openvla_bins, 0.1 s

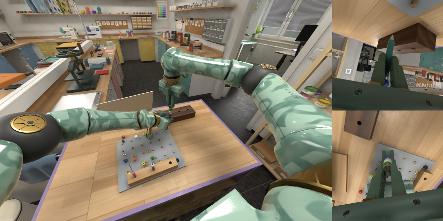R 23 -29 552, 0 76 65, 79 40 -46, 13. L 21 50 617, 59 6 81, -70 -46 54, 10. Base. Head -25 41. Camera 554, 0 -76 -65

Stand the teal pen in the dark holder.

129 129 128 128 159 155 0 128 128 128 128 128 128 0 128 128 128 128 128
